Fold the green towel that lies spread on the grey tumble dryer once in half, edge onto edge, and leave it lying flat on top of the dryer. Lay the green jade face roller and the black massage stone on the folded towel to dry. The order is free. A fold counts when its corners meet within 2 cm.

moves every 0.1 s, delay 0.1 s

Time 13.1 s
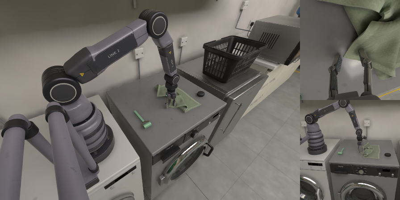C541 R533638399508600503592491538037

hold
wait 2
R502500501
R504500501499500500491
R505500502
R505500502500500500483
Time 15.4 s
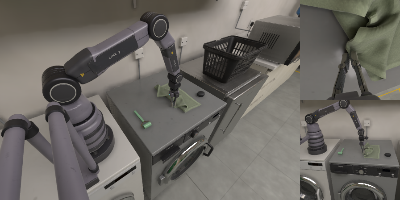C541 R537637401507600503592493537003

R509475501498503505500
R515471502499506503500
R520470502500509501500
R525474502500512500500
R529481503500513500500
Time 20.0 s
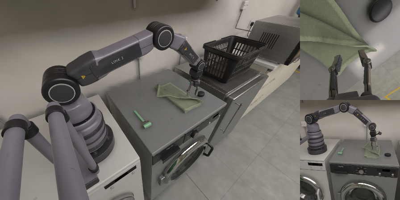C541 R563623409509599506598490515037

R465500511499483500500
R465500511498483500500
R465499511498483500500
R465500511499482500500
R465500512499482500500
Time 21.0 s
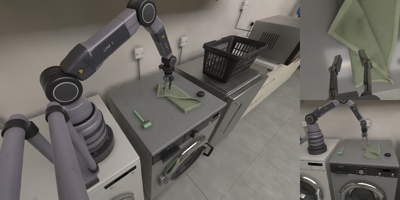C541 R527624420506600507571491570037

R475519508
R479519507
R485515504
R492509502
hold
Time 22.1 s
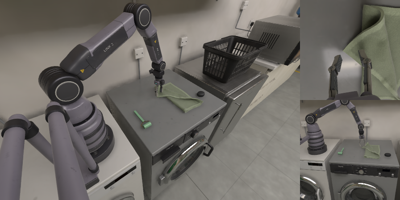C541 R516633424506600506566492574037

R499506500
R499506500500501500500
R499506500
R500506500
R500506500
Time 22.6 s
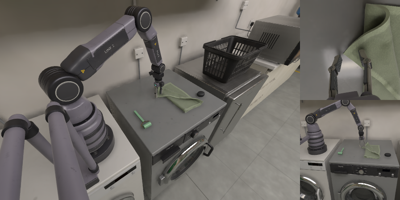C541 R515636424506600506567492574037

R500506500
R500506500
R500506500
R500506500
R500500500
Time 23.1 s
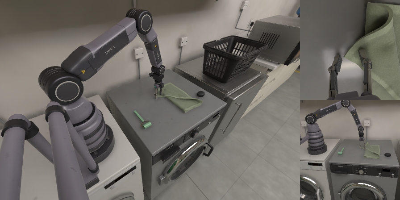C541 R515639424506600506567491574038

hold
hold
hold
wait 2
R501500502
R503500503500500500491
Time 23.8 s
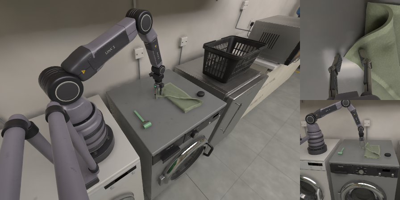C541 R515639424506600506567491574037

R504500504
R504500504500500500483
R504501504
R503501504500500501490
R504501504500500500490
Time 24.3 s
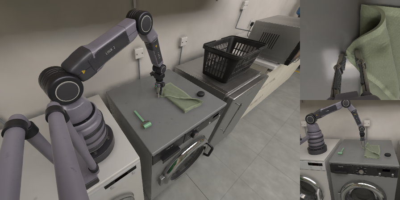C541 R517638426506600506567491574019

R504501504500500500492
R502502502500500500495
hold
hold
hold
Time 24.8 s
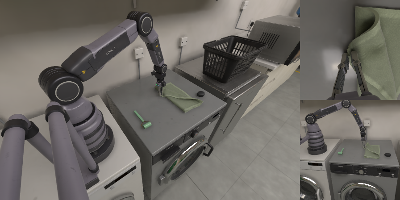C541 R518638427506600507567491574005

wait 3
R501492501498499502500
R502483503496499504500
R504476506495498504500
R505475508496497504500
R508472512497494503500
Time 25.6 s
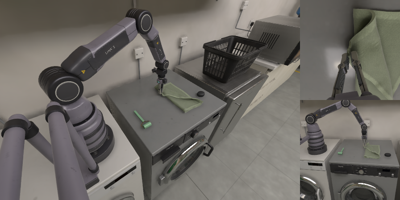C541 R519633428502600502566497575005

R511471516499491501490
R514473521500488500500
R516480524500486500500
R518491527500485500500
R519500528500484500500
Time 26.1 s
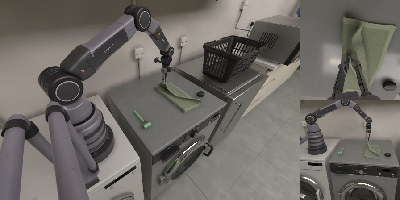C541 R525619438499600500552501585004

R518510527501484499500
R516517524502486498500
R515523522503488498500
R513524519503489497500
R510523515503491497500
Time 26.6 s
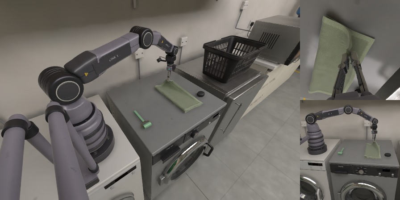C541 R534624451501600501528498596004

R507519511503494497500
R505517508504496497500
R504515506504497496500
R502509503
R501503501
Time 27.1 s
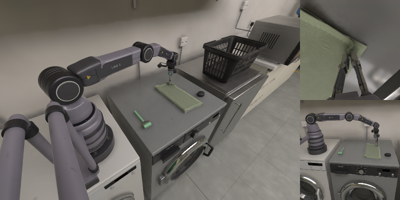C541 R538634457506600507518492598004

hold
hold
R500499503501499499514
R501497506503499498530
R502494510504499497500
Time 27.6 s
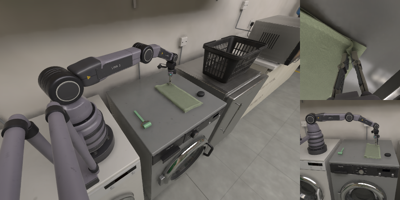C541 R538635457508599508517490598008

R502492513505500497500
R502493516506500496500
R503494517507500495500
R502500515506500495500
R501506511506500495500
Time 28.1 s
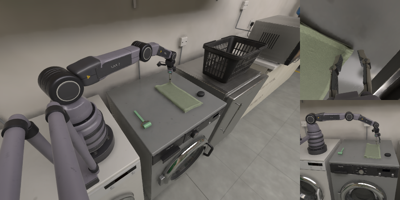C541 R539632464514597518515480597034

R501510507504500496500
R501510504503500498500
R500507502
hold
hold
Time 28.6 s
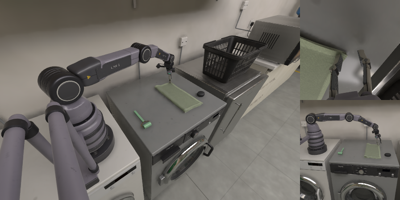C541 R539636468519595525514473595034

R500495500
R500488499
R498483496497501502500
R496481491495502504510
R492482484494505506500
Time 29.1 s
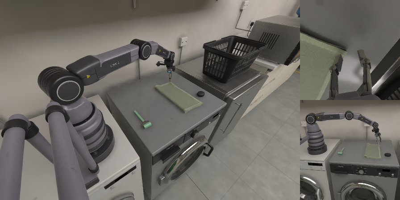C541 R539631467517596522515475596034

R489485476494508506500
R485491466495512506500
R482496459497516505500
R480500455497517504500
R480500453497517504500
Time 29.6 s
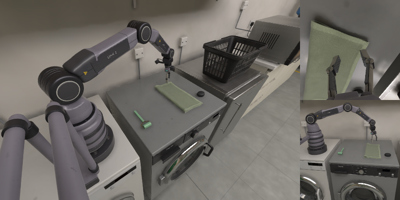C541 R532625451511599512536485592044

R479500453497517505500
R479500453497518505500
R479500454497517504500
R479500454497517504500
R480500455497517505500
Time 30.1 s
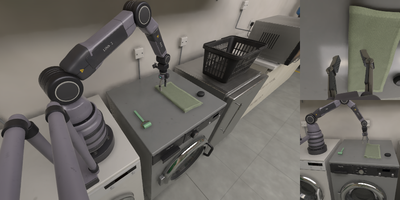C541 R521625426507600505563492577044

R480501455498517505500
R479501456498514504500
R477501457498511503500
R473502457
R470504457499502500500
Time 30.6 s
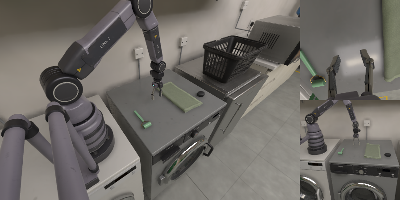C541 R508626400500600500581500558044

R468505456
R468504457
R470504459
R473504463
R479503471
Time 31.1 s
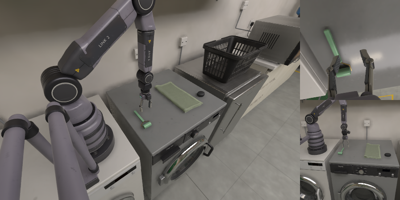C541 R493628378501600500582500558044

R485502480
R493501490
R498500497
hold
hold
R501510500
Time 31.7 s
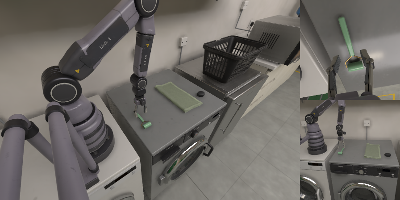C541 R489629373500600500582500558044

R502520500500500501500
R501523499
R501520500
R500512500
hold
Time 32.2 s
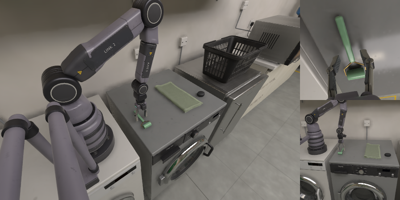C541 R489637373499600500581501558044

hold
R500500500500500500460
R500500500500500500460
R500500500500500500460
R500499500500500500461
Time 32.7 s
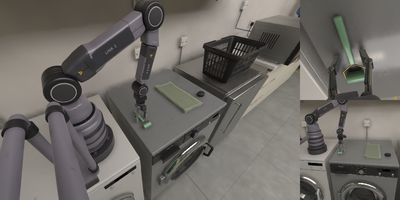C541 R490638373499600500581501558038

hold
R500500500
hold
hold
hold
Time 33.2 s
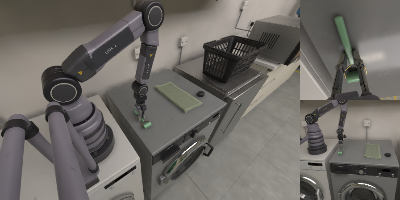C541 R490638373499600500581501558013

hold
R500489500
R501477501
R506470507
R512469515
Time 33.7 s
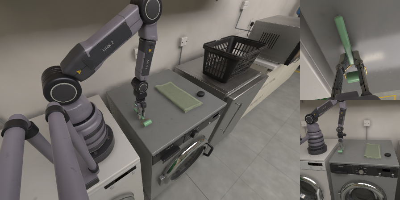C541 R490632373500600500582500558013

R521479526
R529490536
R533497542
R535499544501500499500
R535501544
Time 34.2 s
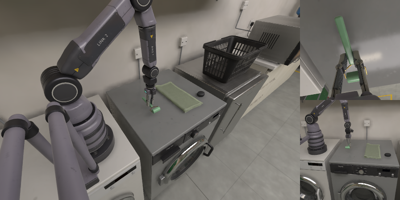C541 R503624390499600500581501558013

R535501544
R535500544
R535500544500499500500
R535500544
R535500544
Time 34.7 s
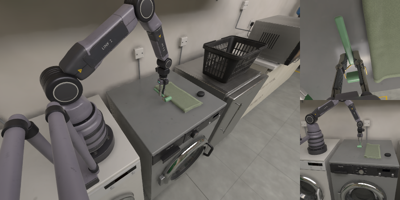C541 R521624413500600500581500559013

R534501542
R531503539
R525510532
R520517525
R514519517
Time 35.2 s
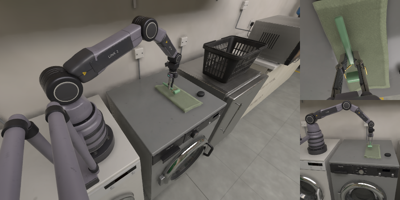C541 R536627433500600499581501559013

R509517511
R505515506
R502513503
R500508501
R500503500500500500523
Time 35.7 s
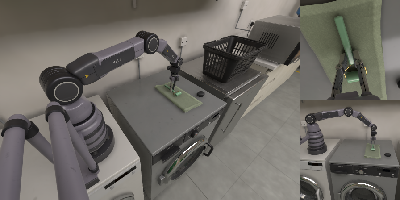C541 R540636437500600500581500558013

hold
hold
hold
hold
hold
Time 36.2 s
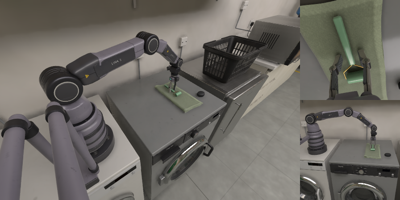C541 R540636437500600500581500558036

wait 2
R500489500
R501478500500500500516
R504470500501501499500
R506471498501502499536
R508479497502507498500
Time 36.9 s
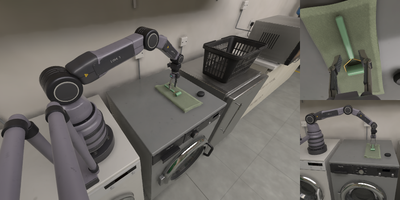C541 R540628437501600500581499558041

R510488497503513497500
R512494496504516497500
R513497496504517497500
R514498496505517496500
R515499496505517496500
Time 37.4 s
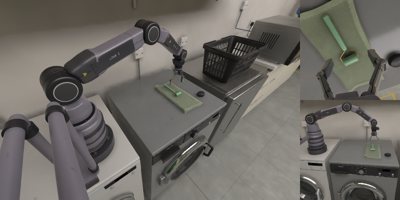C541 R546622435507600506593492536072

R515499495505516496500
R515499495505517497500
R515499495506517497500
R515500495506517498500
R515500495505516498500
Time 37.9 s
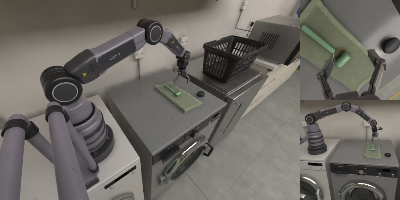C541 R553621433515598512598484508072

R515500495505517498500
R515500496506517498500
R516500495507517498500
R515501495507516498500
R515502495506516498500
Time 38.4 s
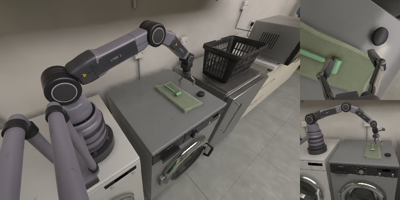C541 R561621431522596517595482476072

R515502495506516498500
R515503495507516498500
R515504496508516498500
R515504496509516498500
R515505495509516497500
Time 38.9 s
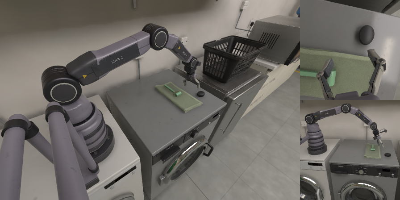C541 R570623428532592522582485445072

R515506494509515497500
R515506495509515498500
R515506496509515498500
R514506496509514498500
R512505495508512499500
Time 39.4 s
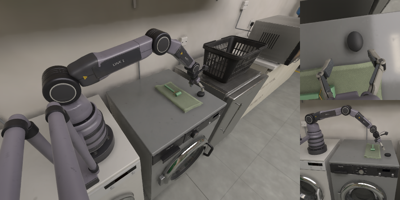C541 R577625426541587526565492424072

R510504496506510499500
R507503498505507499500
hold
hold
hold
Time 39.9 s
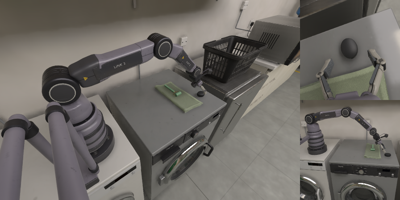C541 R582627424547584528552500415072

R503507504499500502500
R507514507498500503500
R509519507498499503500
R509519506
R508518505500500500500
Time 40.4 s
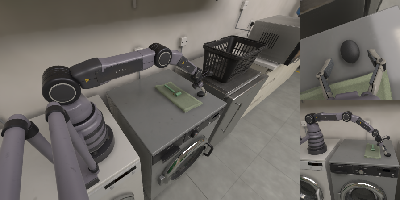C541 R585633427543586527553500415072

R506514504
R504509503
hold
hold
R500499500500500500460
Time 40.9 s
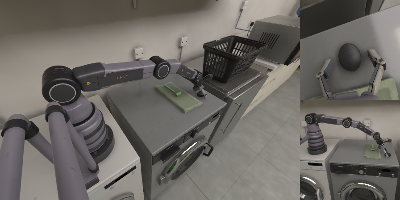C541 R587638428544586527553500415072

R500500500500500500460
R500500500500500500460
R500500500500500500460
R500500500500500500460
R500500500500500500460
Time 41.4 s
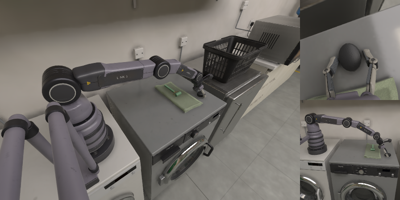C541 R587638428544586527553500415049

R500500500500500500460
R500500500500500500490
R500500500500500500490
R500500500500500500490
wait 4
R498491498
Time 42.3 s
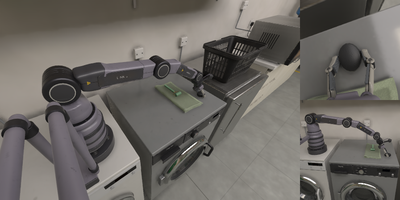C541 R587638428544586527553500415046

R494482496
R489476493
R482478489
R475485484
R469493479
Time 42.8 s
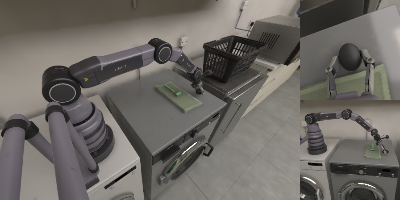C541 R579629424544586527553500415046

R466498477
R466500477
R468502479
R473505482
R483510489
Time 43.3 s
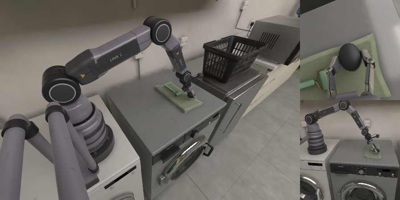C541 R564629413544586527553500415046

R493515495
R498516499
R500513500
R500507500
hold
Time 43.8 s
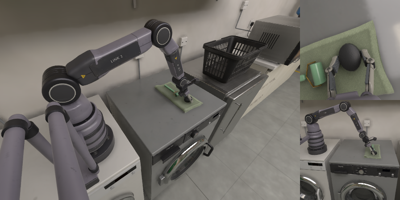C541 R561636411544586527553500415046

hold
R500500500501501500523
hold
R500500500500500500500
hold
hold
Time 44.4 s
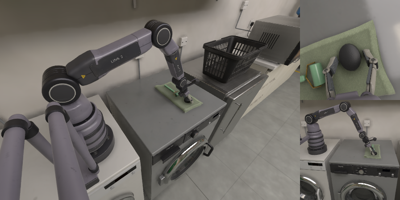C541 R561636411544586527552500415058

hold
R499499500
R497490498
R495479497
R492470495500501500500
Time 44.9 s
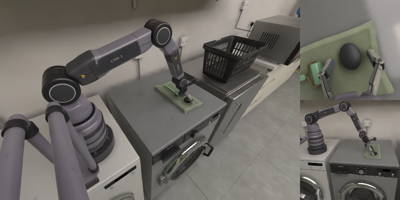C541 R561634411544586527552500415069

R489465493
R486461492
R484462491
R486469491
R489478493
